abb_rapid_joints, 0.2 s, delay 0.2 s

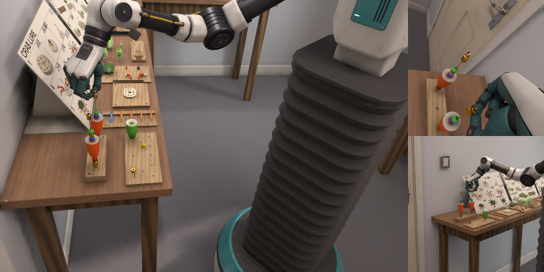R joints 36 35 72 47 -77 -29, 568 -458 181, 0 0 -100, 95 32 -1, 0, tips 18 41 106, 20 50 107, 6 44 70, -10 40 62, -21 40 56. Torso joints 449. Base. Camera 949 247 691, -61 -49 -62, -69 72 10
MoveAbsJ [35.6,34.8,71.6,46.9,-77.5,-28.6], vmax, fine, tool0;
g_MoveTo 0.0;
Set_thumb [18.2,40.7,106.3];
Set_index [19.5,49.8,107.3];
Set_middle [6.5,43.7,70.4];
Set_ring [-9.7,40.2,62.4];
Set_little [-21.2,39.6,56.3];
Set_torso [449.2];
Set_base [0.0,0.0,0.0];

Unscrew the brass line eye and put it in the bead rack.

MoveAbsJ [31.1,32.8,78.6,35.3,-74.7,-9.4], vmax, fine, tool0;
g_MoveTo 6.2;
Set_thumb [17.2,29.8,107.1];
Set_index [17.6,64.3,108.0];
Set_middle [6.5,43.7,71.4];
Set_ring [-9.6,41.2,65.3];
Set_little [-21.2,39.6,57.3];
Set_base [0.3,0.1,0.0];
